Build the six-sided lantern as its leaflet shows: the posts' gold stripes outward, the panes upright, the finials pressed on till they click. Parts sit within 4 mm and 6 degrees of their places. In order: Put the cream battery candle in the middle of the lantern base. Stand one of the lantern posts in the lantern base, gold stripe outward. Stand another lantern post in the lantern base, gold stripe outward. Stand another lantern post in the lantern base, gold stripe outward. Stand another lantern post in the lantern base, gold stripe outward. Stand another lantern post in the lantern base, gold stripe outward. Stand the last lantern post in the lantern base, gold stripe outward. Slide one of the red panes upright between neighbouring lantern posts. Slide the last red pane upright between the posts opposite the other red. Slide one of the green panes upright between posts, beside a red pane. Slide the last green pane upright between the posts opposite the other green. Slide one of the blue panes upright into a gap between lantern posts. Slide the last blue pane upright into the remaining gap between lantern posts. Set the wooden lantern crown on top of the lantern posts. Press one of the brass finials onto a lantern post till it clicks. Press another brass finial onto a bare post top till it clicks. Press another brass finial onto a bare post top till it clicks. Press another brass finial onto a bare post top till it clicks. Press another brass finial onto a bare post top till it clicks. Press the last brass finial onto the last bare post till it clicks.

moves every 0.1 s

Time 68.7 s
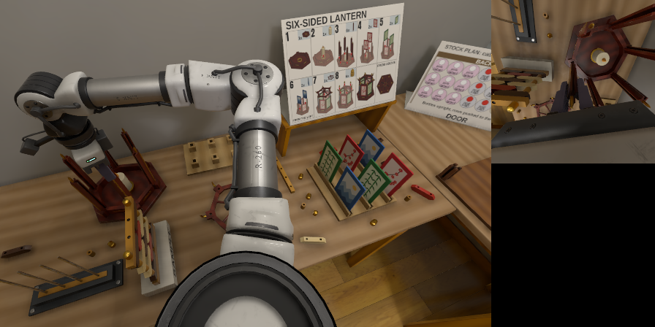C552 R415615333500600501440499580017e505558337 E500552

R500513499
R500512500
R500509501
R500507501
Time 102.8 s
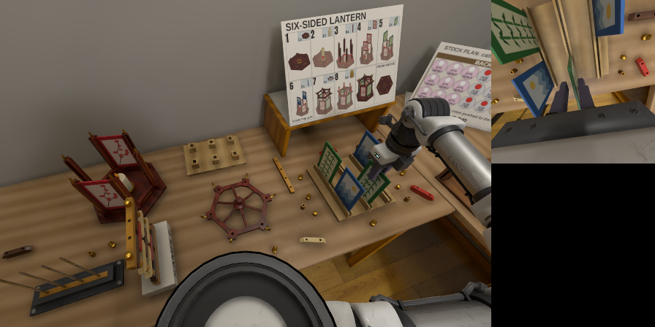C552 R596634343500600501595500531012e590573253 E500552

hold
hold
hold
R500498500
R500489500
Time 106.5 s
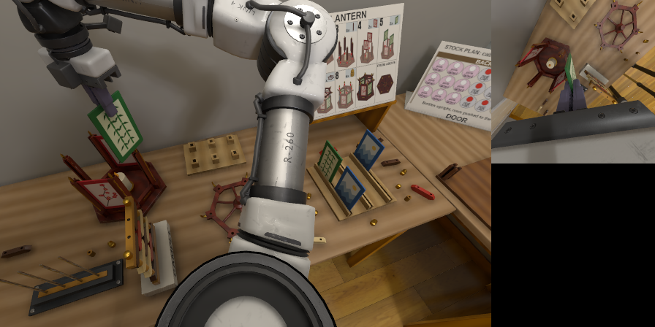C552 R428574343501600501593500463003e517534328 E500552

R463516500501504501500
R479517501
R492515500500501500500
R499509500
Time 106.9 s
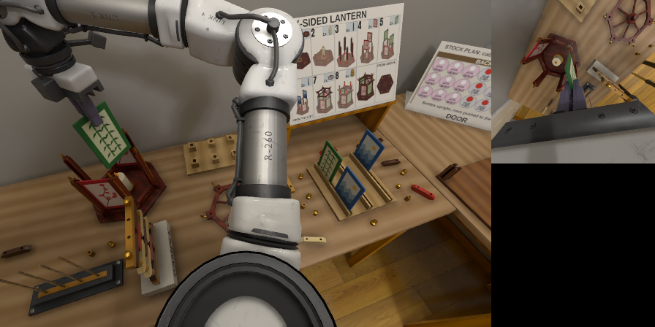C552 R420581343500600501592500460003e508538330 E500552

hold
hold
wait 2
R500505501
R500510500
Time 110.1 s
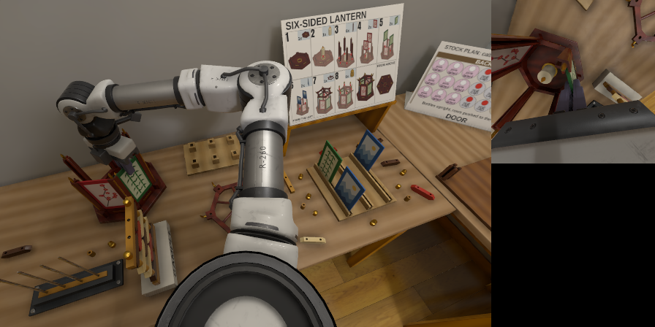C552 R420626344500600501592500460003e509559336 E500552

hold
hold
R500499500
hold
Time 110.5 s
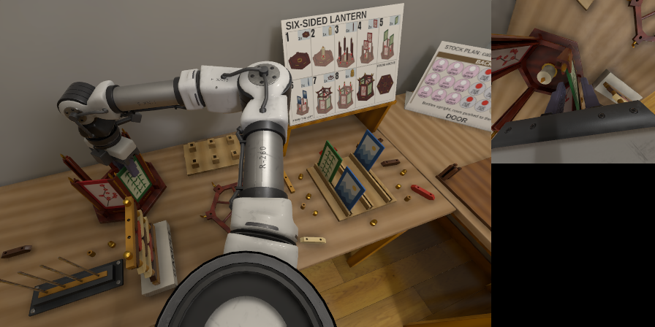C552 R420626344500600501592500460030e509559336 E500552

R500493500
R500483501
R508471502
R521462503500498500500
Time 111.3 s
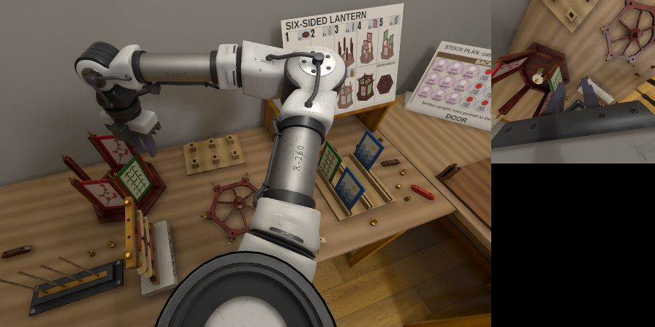C552 R441608347499600502595501470030e530550330 E500552

R565500509499491499500e556510477
R565502509500491499500
R565502509500491500500
R565502509499491500500
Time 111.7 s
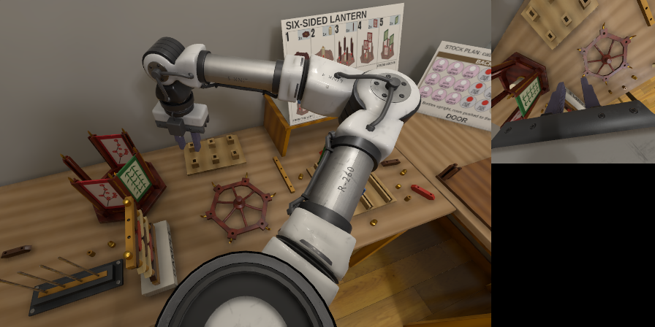C552 R468608350499600501598501483030e553554318 E500552

R565502509500491499500
R564502509500491499500
R564502509500491499500
R565502510500491500500e530511464
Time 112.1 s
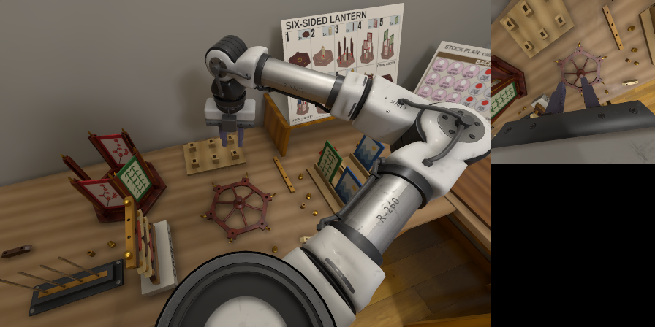C552 R496609353500600501600500496030e570557302 E500552

R565502510500491500500e527514465
R565502509500491500500
R565502509500491499500
R565502509500490499500
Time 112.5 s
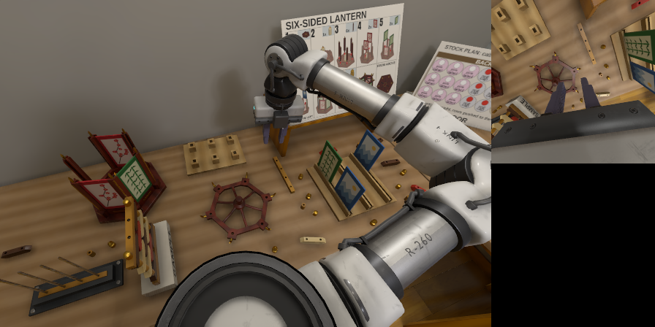C552 R523610357500600501600500509030e580562287 E500552

R564502509500490499500
R564503509500491499500
R563505509500491499500
R561508509500492500500
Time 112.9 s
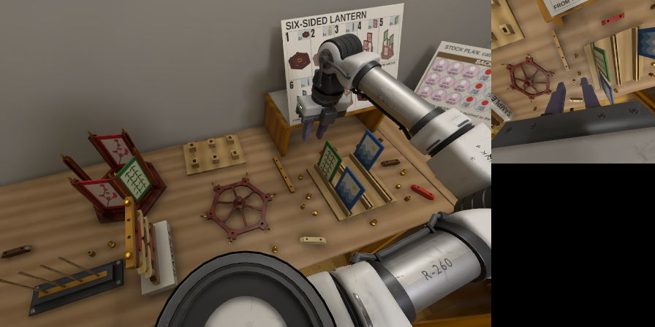C552 R550611360500600500597500523030e584564278 E500552

R552513508500493500500
R540518506500494499500
R526519504500496499500
R513517502
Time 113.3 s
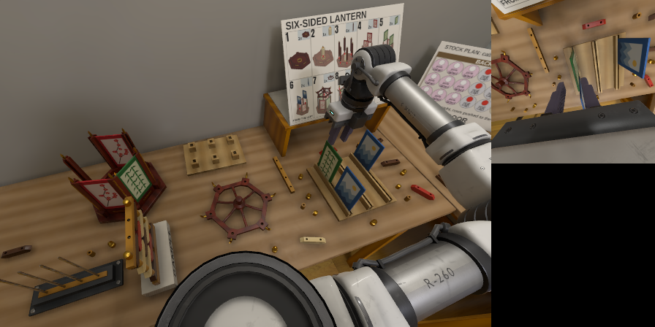C552 R568618363500600500595500531030e586568275 E500552

R504512501
R501506500
hold
hold
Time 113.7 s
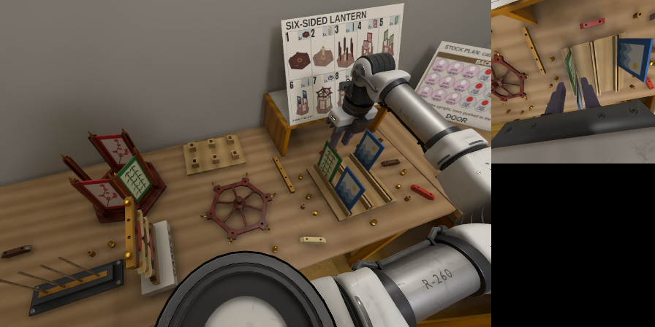C552 R569621363500600500595500531030e586569275 E500552

hold
R499508501501499500500
R499517501
R499524500
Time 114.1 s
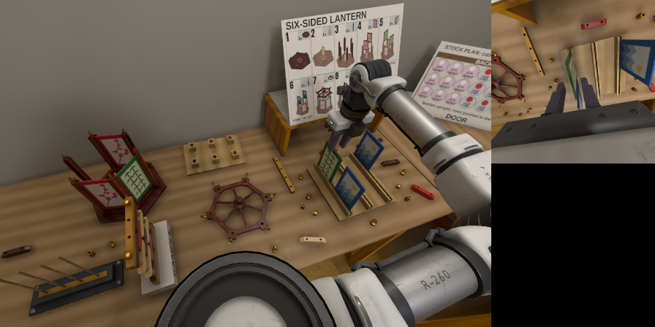C552 R569626363500600501595499532030e586571274 E500552

R500524500
R500520500e500514499
R500514500
R500507500
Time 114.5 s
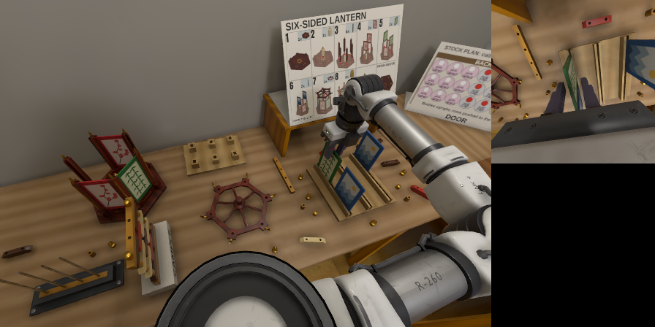C552 R569634363500600501595499532030e586577274 E500552

hold
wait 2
R500500500500500500470
hold
hold
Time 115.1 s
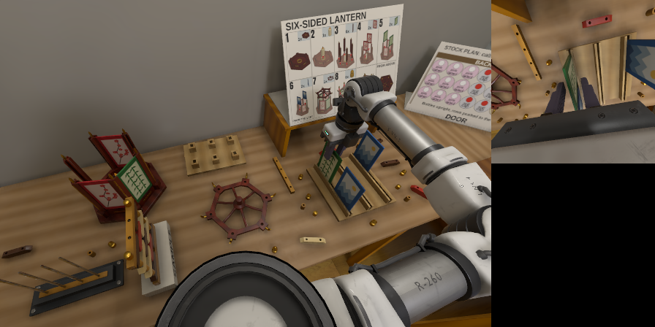C552 R569634363500600501595499532025e586577274 E500552

hold
hold
hold
R500494500
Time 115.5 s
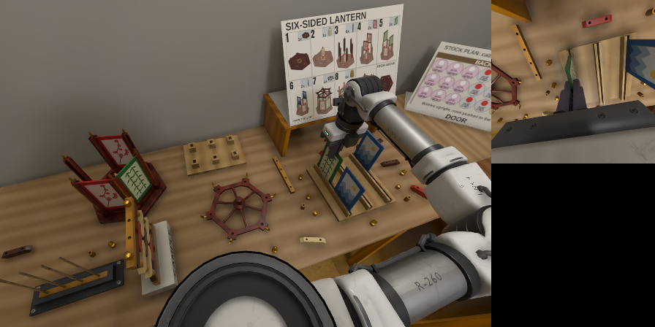C552 R569634363500600501595499532003e586577274 E500552

R500484500
R500473500
R500467500
R500458500
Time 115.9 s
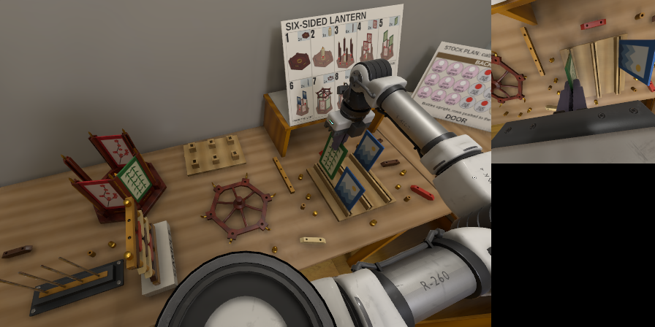C552 R569622363500600501595499532003e586572274 E500552

R499448500
R495440500500501500500
R488437500500502500500e493463505
R476442500500503500500e489456506
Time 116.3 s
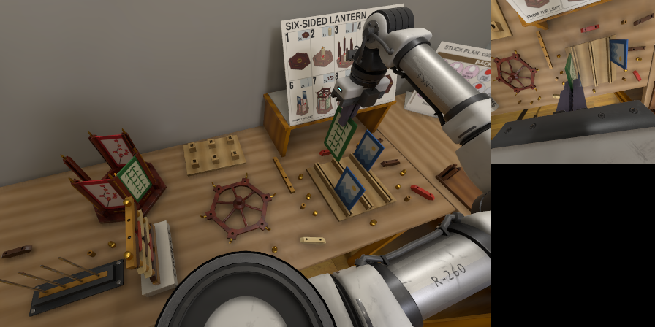C552 R566597363501600501595499530003e584558276 E500552

R463449500500504500500e487460509
R451461499500505500500
R442473498500506501500
R437484498499507501500
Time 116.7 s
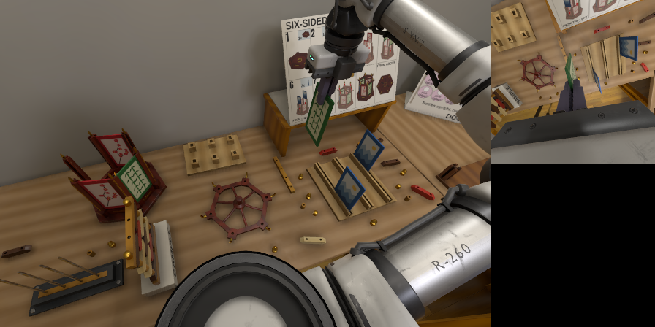C552 R544582363500600501597499522003e579545280 E500552

R435491498499508500500
R434495498500508500500e483491526
R434496498500507500500e482495528
R434496499500507501500
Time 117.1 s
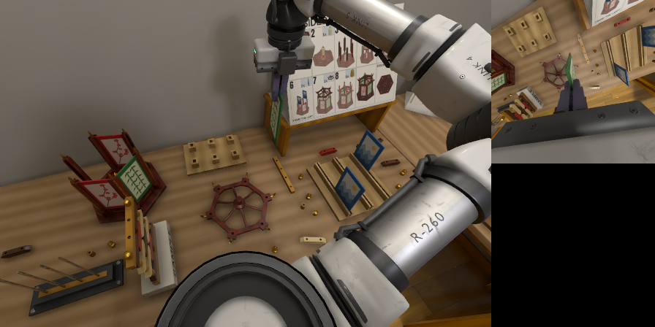C552 R516580362501600501599499512003e572540291 E500552

R434496499500507501500
R434496498500507501500
R435496498500507500500
R435496498500508500500e464495533
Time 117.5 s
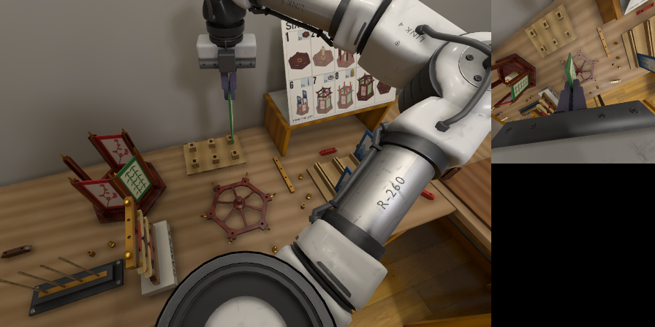C552 R489578362501600501600499501003e559534304 E500552

R434496498500508500500e461499534
R434496498500507501500e458506536
R434496498500507500500e454504532
R434497498500507500500
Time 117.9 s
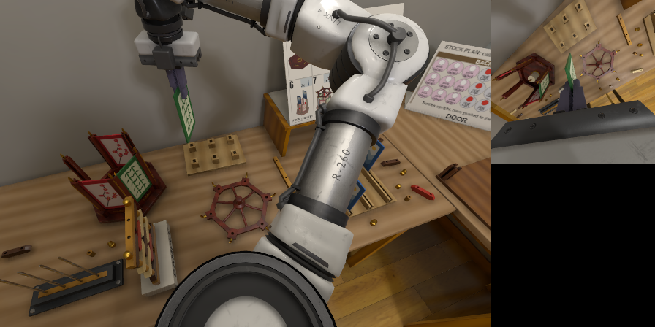C552 R461576361501600500599499490003e541535318 E500552

R434496498500507500500
R435496498501507501500
R435496498501508501500
R434496499501508501500e441509517
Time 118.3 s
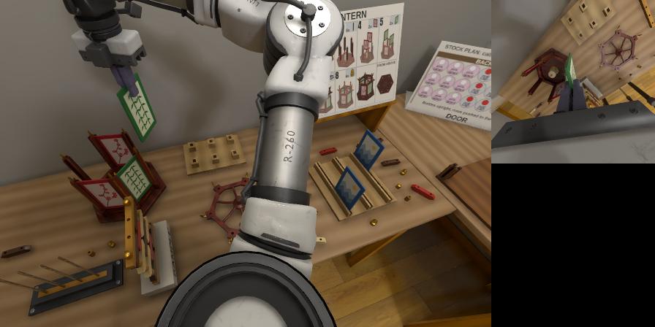C552 R433574361500600500598500479003e518532326 E500552

R434496499501507500500e437512514
R435498499500507500500
R435497498500507500500
R436498498501507501500
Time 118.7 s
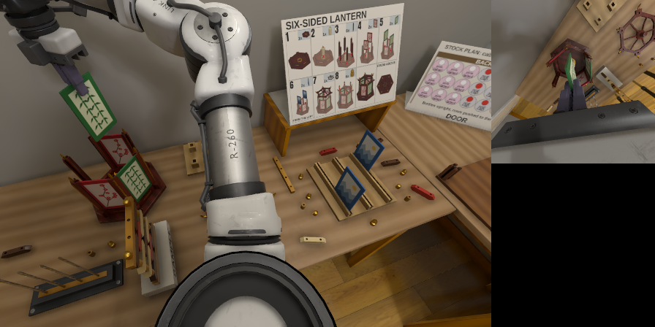C552 R405573360501600500595499469003e490536329 E500552

R438502499501507501500
R446508499501506500500
R457514499501505500500
R472517500
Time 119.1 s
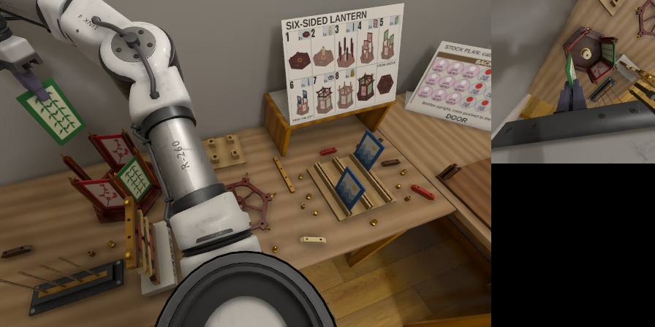C552 R384577359501600500592500461003e466539324 E500552

R487517502
R496513501500501501500
hold
R501501500500500500500
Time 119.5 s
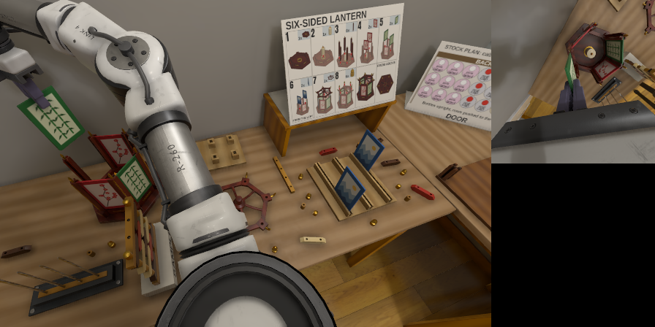C552 R382581360500600500592500460003e463542324 E500552

hold
hold
R500505500
R500510500
R500514500
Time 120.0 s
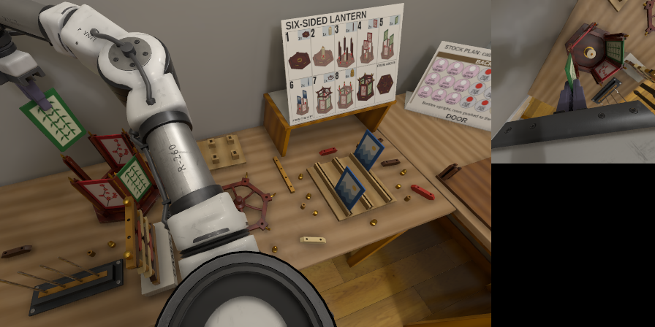C552 R382583360500600501592500460003e463543325 E500552

R500514500
R500512500
R500509500
hold
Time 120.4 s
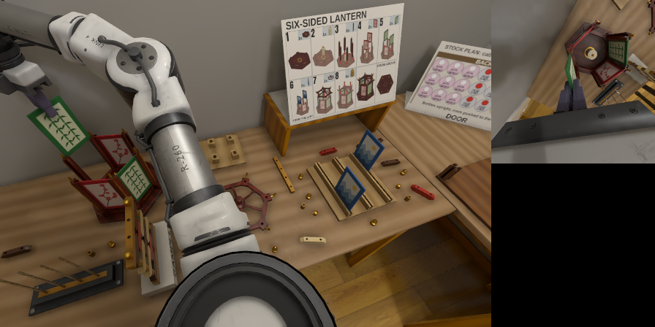C552 R382589360500600500592500460003e465545326 E500552

hold
hold
R500509500
R500520501
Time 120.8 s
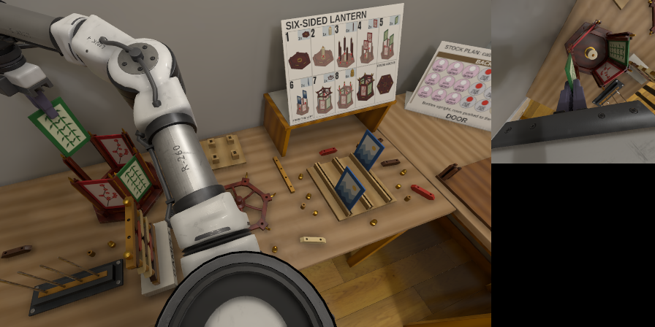C552 R382590360500600501592500460003e465546326 E500552

R500529501
R500533500
R500535499
R500536500
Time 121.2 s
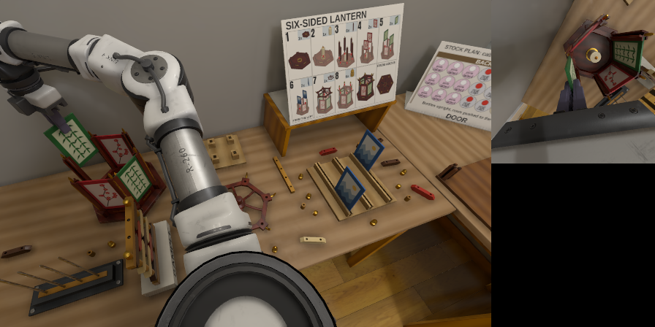C552 R382603360500600501592500460003e467551329 E500552

R500536501
R500535500
R500533500
R500530500
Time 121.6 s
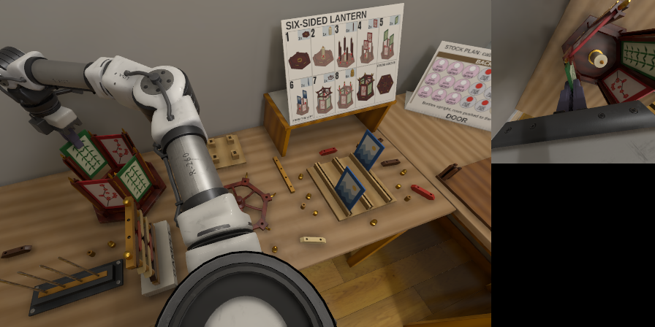C552 R382618360500600501592500460003e467558331 E500552

R500523500
R500516500
hold
R500502500
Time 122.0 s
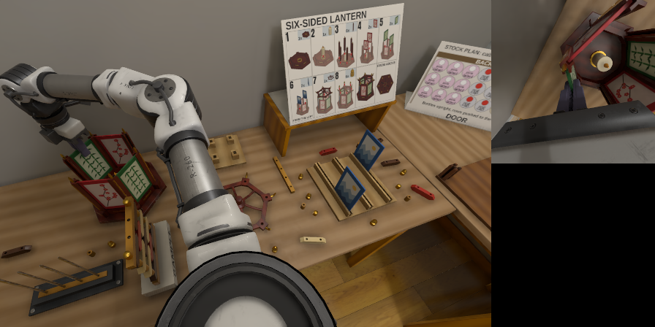C552 R382625360500600501592500460003e467562331 E500552

hold
hold
R500502500500500500527
hold
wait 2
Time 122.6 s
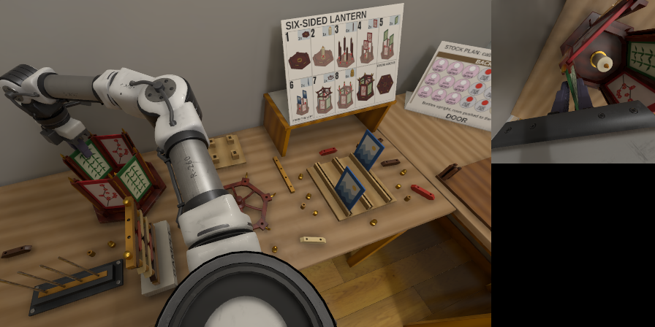C552 R382626360500600501592500460023e467562331 E500552

hold
hold
R500493500
R500483500
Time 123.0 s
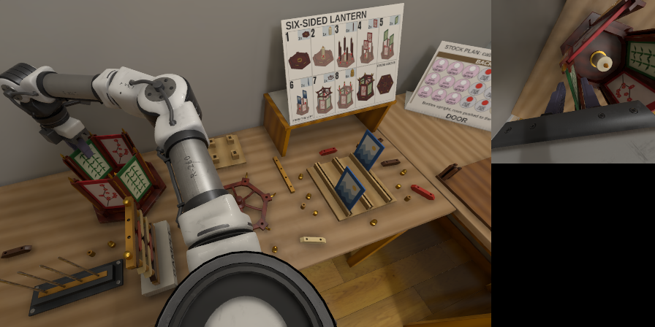C552 R382624360500600500592500460030e468562331 E500552

R507471501500499500500
R519462501500498500500
R535463503500497500500
R550472504500495500500
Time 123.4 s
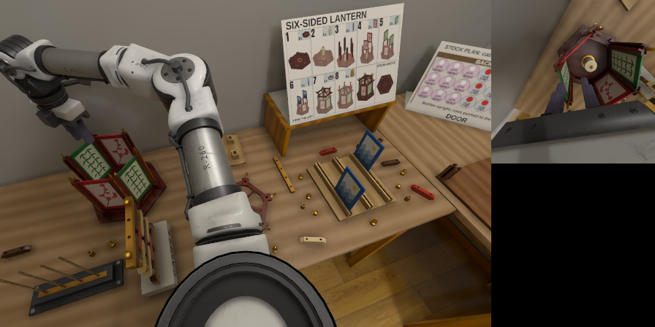C552 R392610361500600501593501463030e476554333 E500552

R559484505499494500500
R563493505499494500500
R564497505499494500500e563496502
R564499505499494499500e561499498
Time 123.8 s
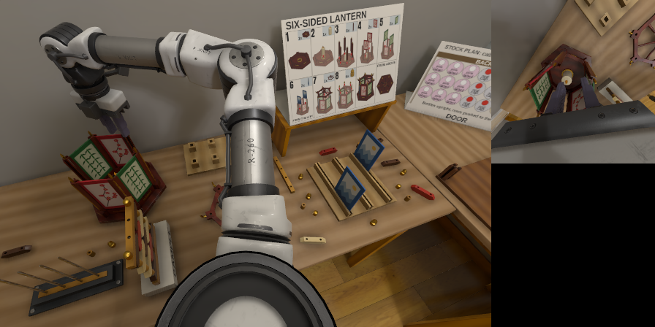C552 R419606363499600501596501472030e502549335 E500552

R564500505499494499500e559500494
R564501505500494499500e558500490
R565500505500494500500
R565500505499494500500
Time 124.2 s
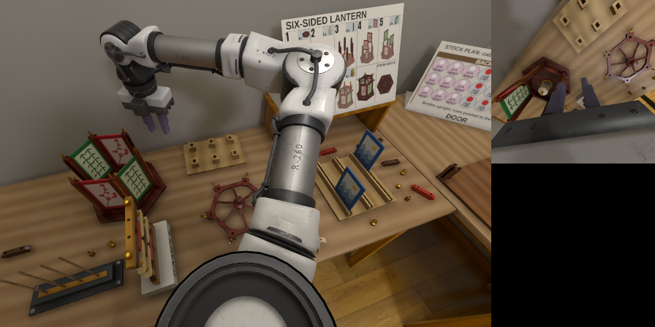C552 R446606364499600501598501480030e526549330 E500552

R564500505499494500500
R563500505499494499500
R563500505500494499500
R563500505500494500500
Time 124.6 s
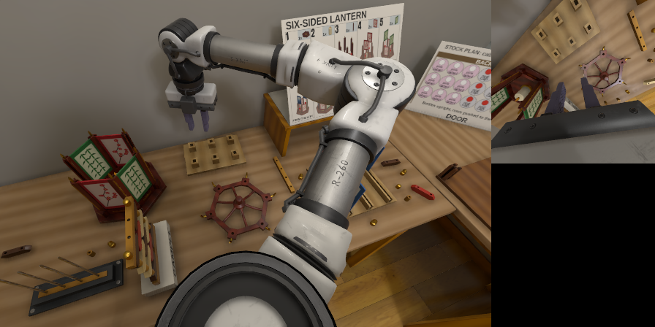C552 R472606366500600501599500489030e547549321 E500552

R564500505500494500500
R564500505500494500500
R563500505500495500500e534507470
R563500505499495499500e530510472
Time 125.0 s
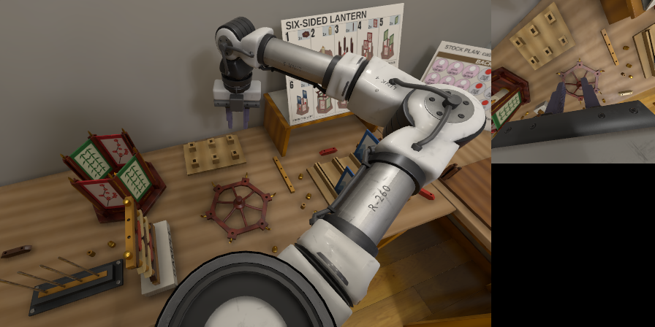C552 R499606368499600501600501497030e564552308 E500552

R563500505500494499500e527508471
R564501505500494500500
R564500505500494500500
R563500505500494499500
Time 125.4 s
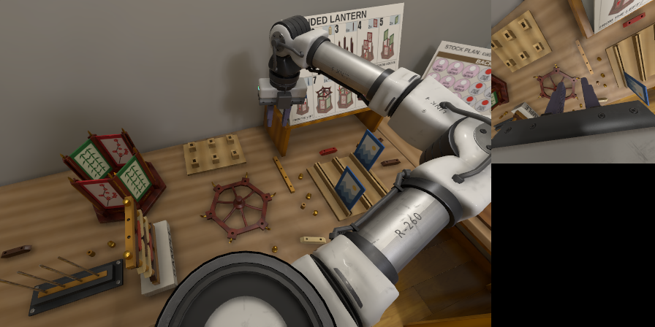C552 R526606370500600501600500506030e574555295 E500552

R563500505500494499500
R564500505500494500500
R564500505500494500500
R563500505500494499500
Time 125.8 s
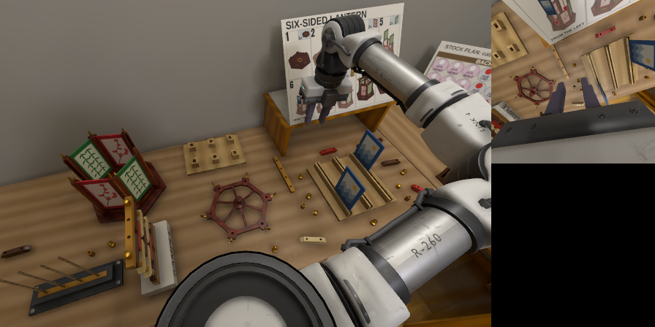C552 R553606371499600500599501515030e580557286 E500552

R563500505500494499500
R564500505500494499500
R563502505500494499500
R563503505500494500500
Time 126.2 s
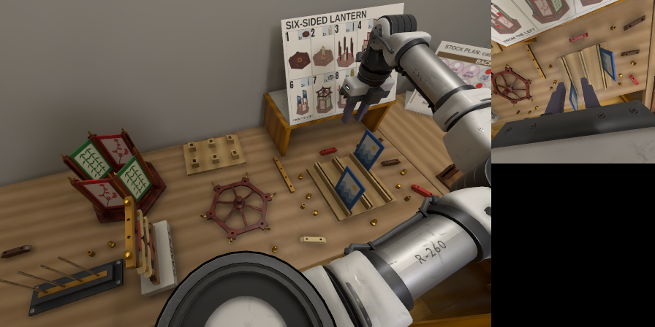C552 R580606373500600500597500524030e581558284 E500552

R561508505501495500500
R557514504501495499500
R546520504500496499500
R531525503500497499500
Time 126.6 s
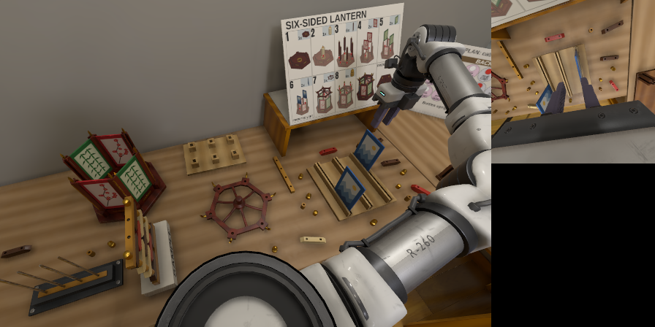C552 R602613374499600500595501530030e580562287 E500552

R518526502500498499500
R507521502
R501513501
hold
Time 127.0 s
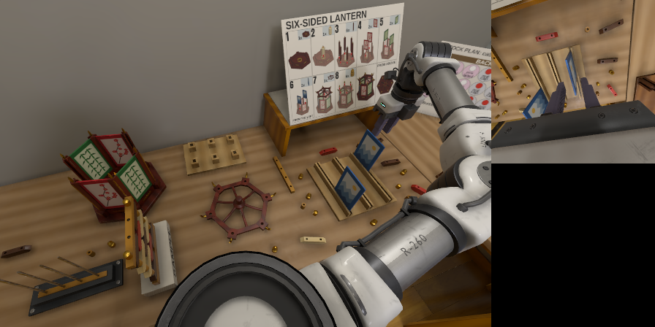C552 R605620375500600500595500531030e580566288 E500552

R500501500
hold
hold
R500508501
R500517501
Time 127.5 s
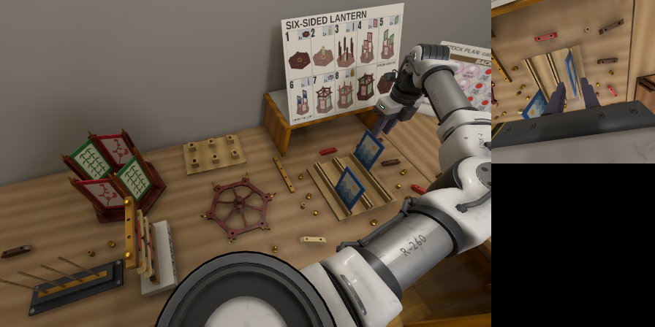C552 R605623375500600500595500531030e580567288 E500552

R500524500
R500525500
R500521500
R500515500
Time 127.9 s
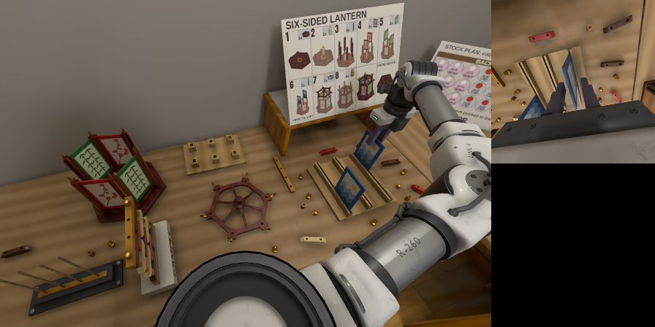C552 R605632375500600500595500531030e580572288 E500552

R500507500
hold
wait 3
R500500500500500500470
hold
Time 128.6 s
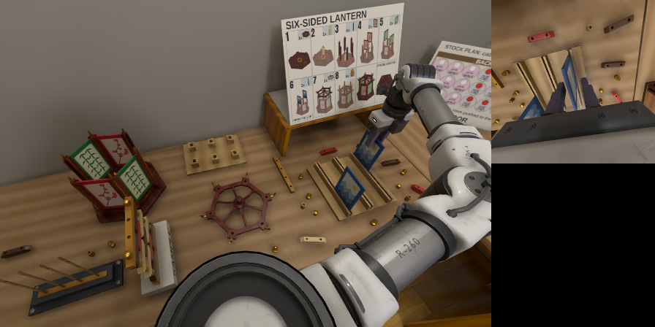C552 R605633375500600500595500531030e580572288 E500552

hold
hold
hold
hold
